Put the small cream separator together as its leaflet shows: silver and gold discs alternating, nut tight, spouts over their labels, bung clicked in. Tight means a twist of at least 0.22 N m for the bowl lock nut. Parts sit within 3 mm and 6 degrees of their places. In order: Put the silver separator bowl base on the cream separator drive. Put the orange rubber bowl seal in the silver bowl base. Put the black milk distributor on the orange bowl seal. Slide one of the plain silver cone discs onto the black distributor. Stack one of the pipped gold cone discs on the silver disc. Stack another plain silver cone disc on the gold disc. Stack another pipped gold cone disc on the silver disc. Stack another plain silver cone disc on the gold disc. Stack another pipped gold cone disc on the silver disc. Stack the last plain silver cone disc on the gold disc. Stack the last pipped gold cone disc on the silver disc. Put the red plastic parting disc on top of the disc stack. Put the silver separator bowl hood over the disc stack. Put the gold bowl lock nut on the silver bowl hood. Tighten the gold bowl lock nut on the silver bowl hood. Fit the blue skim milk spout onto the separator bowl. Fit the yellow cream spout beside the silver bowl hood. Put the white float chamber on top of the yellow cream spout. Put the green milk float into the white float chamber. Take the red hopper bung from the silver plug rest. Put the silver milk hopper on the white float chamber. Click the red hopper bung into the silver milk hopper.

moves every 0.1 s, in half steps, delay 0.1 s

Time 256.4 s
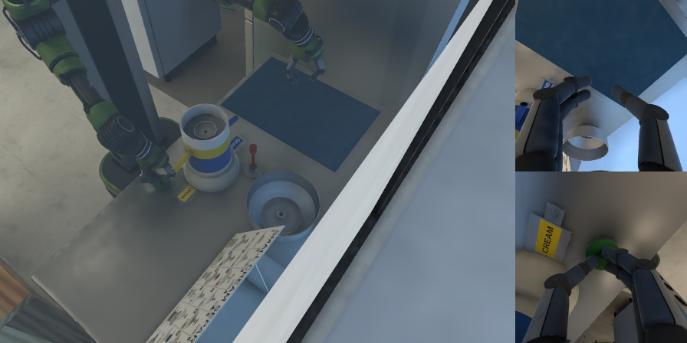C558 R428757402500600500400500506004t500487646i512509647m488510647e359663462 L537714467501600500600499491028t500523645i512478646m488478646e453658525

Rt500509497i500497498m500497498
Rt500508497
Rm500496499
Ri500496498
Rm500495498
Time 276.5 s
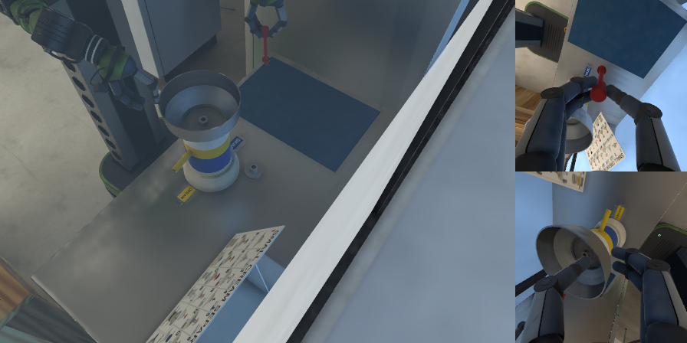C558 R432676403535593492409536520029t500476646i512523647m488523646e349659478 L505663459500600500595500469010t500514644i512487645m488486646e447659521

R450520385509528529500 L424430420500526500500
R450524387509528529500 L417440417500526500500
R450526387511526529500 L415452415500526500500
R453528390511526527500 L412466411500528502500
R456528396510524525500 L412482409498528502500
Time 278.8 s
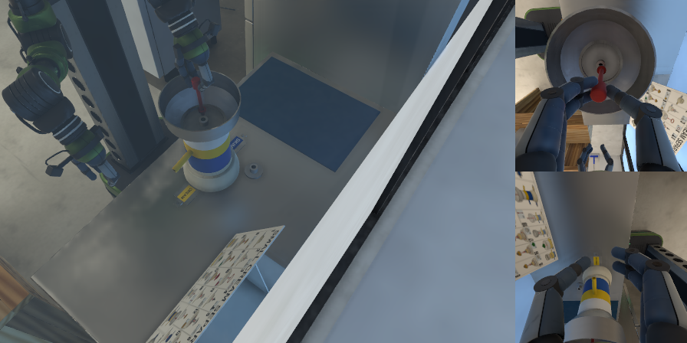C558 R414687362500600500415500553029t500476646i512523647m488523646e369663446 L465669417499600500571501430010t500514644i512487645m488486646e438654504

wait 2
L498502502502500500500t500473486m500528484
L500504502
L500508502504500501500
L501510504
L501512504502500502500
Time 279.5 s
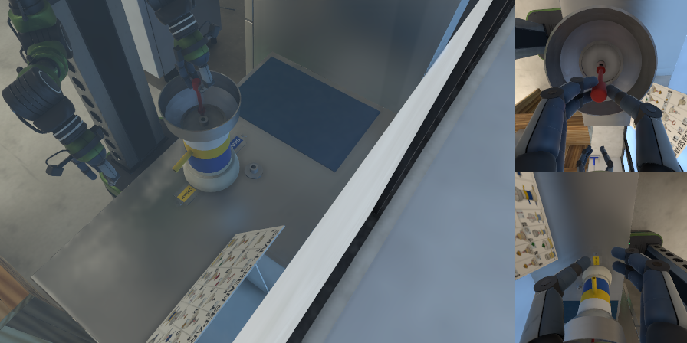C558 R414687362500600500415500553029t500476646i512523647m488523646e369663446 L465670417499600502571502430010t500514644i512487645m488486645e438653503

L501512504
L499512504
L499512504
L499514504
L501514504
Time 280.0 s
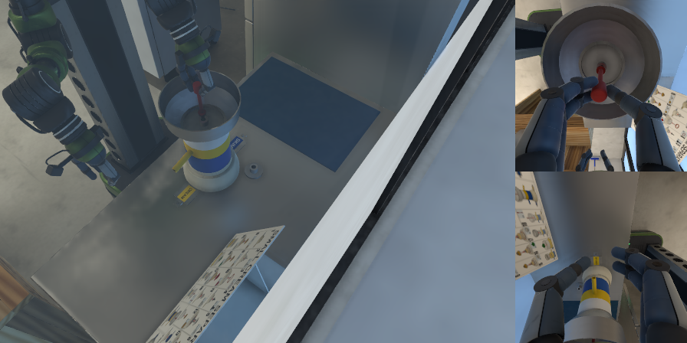C558 R414687362500600500415500553029t500476646i512523647m488523646e369663446 L466673417499600503571503430010t500514644i512487645m488486645e438654504

L500514502
L500512502
hold
hold
hold
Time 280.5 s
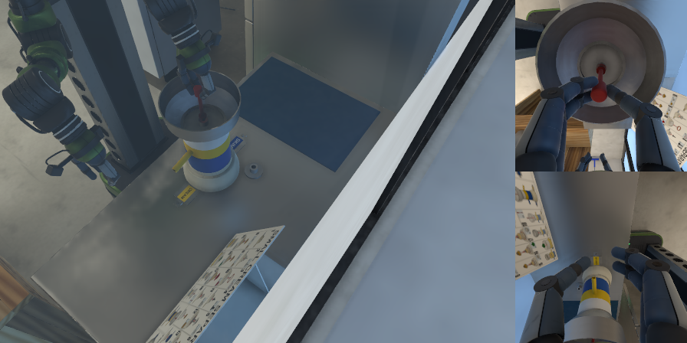C558 R414687362500600500415500553029t500476646i512523647m488523646e369663446 L466676417499600503571503430010t500514644i512487645m488486645e438654505

L499502504
L499506504
L499510504
L499514504
L499516504
L499516504
L499516504
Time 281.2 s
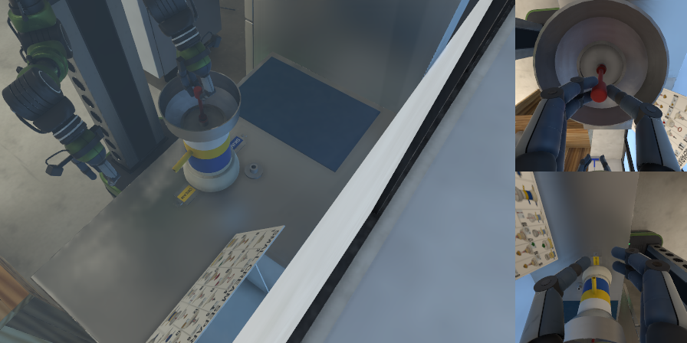C558 R414687362500600500415500553029t500476646i512523647m488523646e369663446 L466677417499600502572502430010t500514644i512487645m488487645e438655506

L499520504
L499522504
hold
L501518506
hold
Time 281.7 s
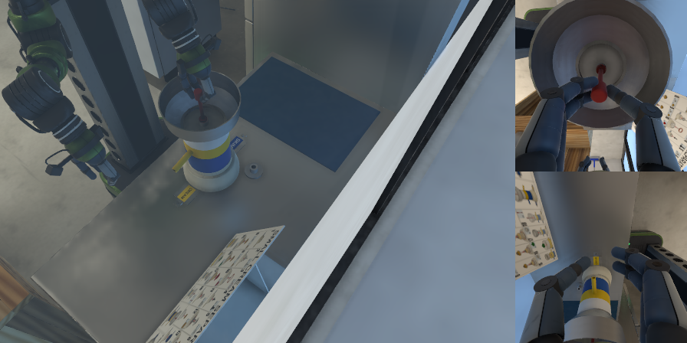C558 R414687362500600500415500553029t500476646i512523647m488523646e369663446 L466679416499600502572502430010t500514644i512488645m488487645e438655506

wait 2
L499504504
L499496504
L499494504
R500498502
hold
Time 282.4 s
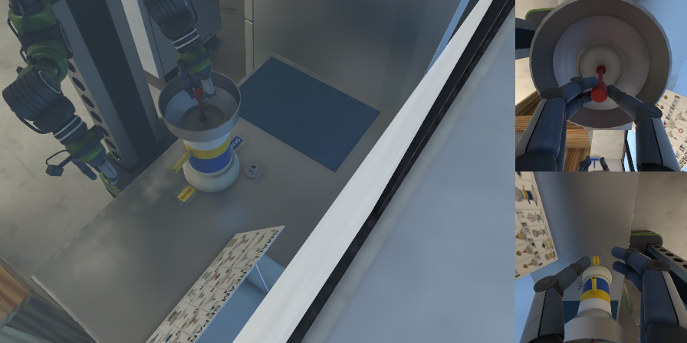C558 R414687362500600500415500553029t500476646i512523647m488523646e369663446 L466678417499600503571503430010t500514644i512488645m488487645e438655506

hold
hold
hold
L500498502
Lt500478490i500519491m500521490
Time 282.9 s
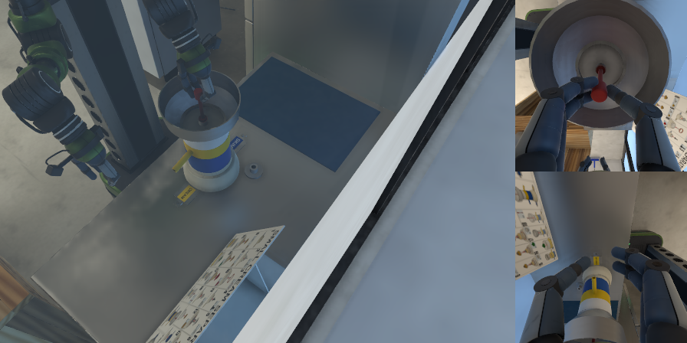C558 R414687362500600500415500553029t500476646i512523647m488523646e369663446 L466678417499600503571503430010t500514645i512488645m488487645e438655506

Lt500492497i500507497m500507497
Lt500501500i500499500m500499500
Lt500502500i500498500m500498500
Lt500503500i500498500m500498500
Lt500504500i500497500m500497500
Lt500507500i500493500m500493500
Li500492500m500492500
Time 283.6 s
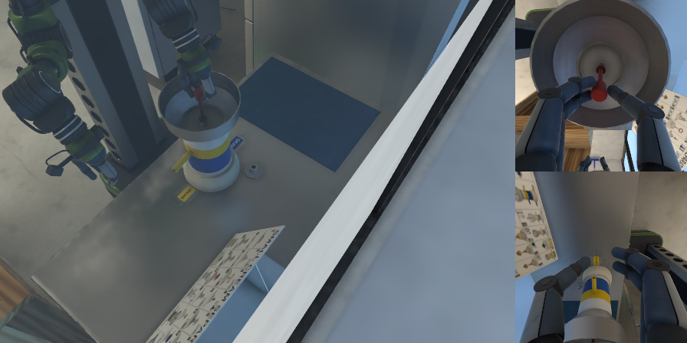C558 R414687362500600500415500553029t500476646i512523647m488523646e369663446 L466678417499600503571503430019t500519645i512483646m488482646e438655506

Li500494501m500495501
Li500498501m500499501
L499496504
L499478504m500501500
L501456508
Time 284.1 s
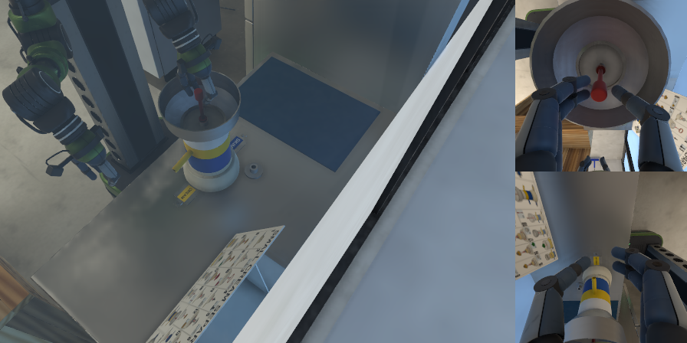C558 R414687362500600500415500553029t500476646i512523647m488523646e369663446 L466678417499600503572503430030t500524645i512477647m488477647e438655506

L512440524500496500500
L524440549500490500500
L542454580500482500500
L554470602500476500500
L562486615498472498500
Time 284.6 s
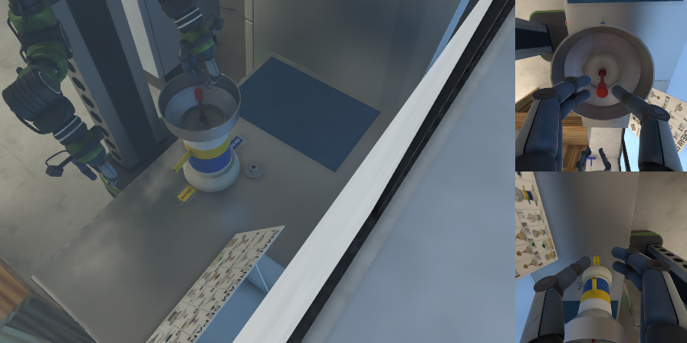C558 R414687361501600500415500553029t500476646i512523647m488523646e369663446 L470667425499600502576502435030t500524645i512477647m488477646e439656509

L563494619498472498500
L563502621500472498500
L563504619500472498500
L562508615502472498500
L559510610500474498500
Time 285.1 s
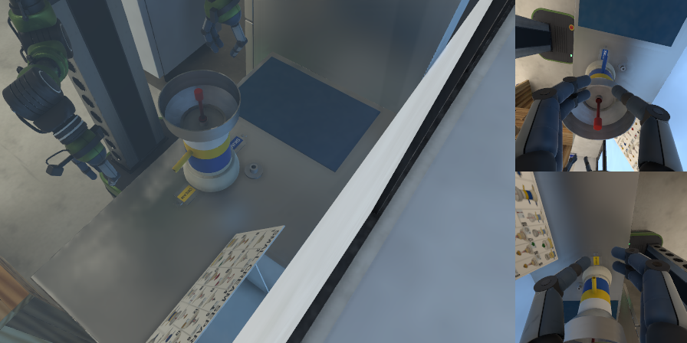C558 R414687362500600500415500553029t500476646i512523647m488523646e369663446 L484667450499600500588501452030t500524645i512477647m488477646e439661525

L551510597500478498500
L542510582500482498500
L533506561502486498500
L521506543502490498500
L512502524
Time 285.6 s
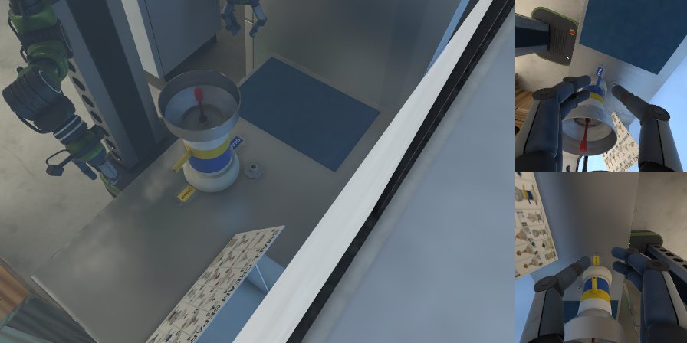C558 R414687362500600500415500553029t500476646i512523647m488523646e369663446 L494669468500600500594500466030t500524645i512477647m488477646e437662533

hold
L501500504500498500500
hold
hold
hold
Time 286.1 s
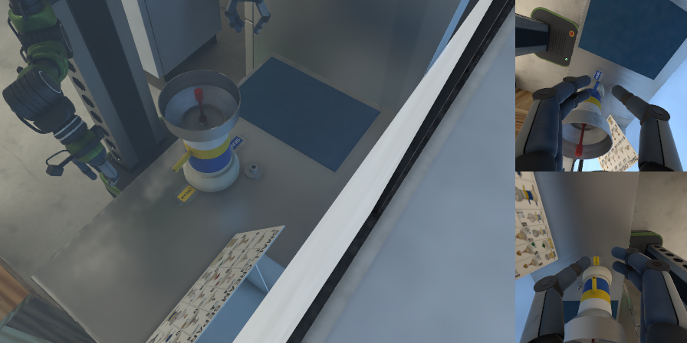C558 R414687362500600500415500553029t500476646i512523647m488523646e369663446 L495669470500600500595500468030t500524645i512477647m488477646e437662534

hold
hold
hold
hold
hold
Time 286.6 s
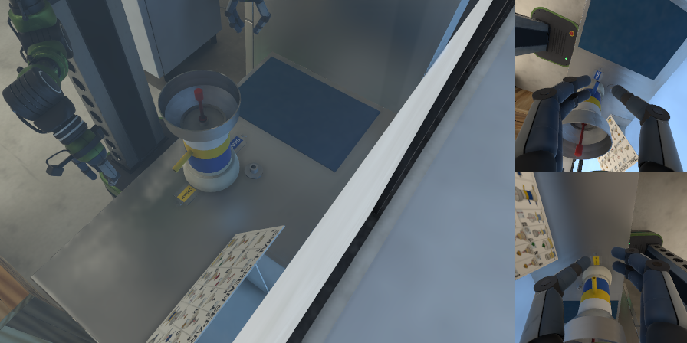C558 R414687362500600500415500553029t500476646i512523647m488523646e369663446 L495669470500600500595500468030t500524645i512477647m488477646e437662534

hold
hold
hold
hold
hold
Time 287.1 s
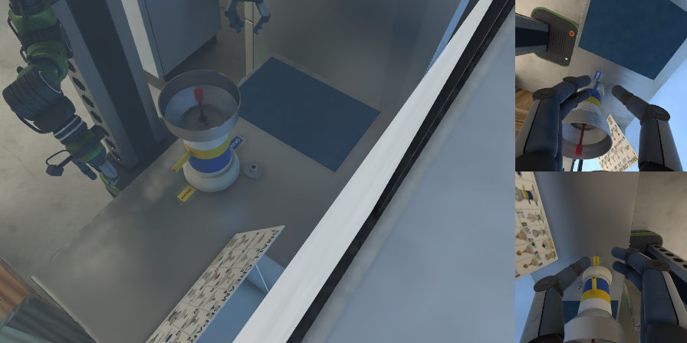C558 R414687362500600500415500553029t500476646i512523647m488523646e369663446 L495669470500600500595500468030t500524645i512477647m488477646e437662534

done
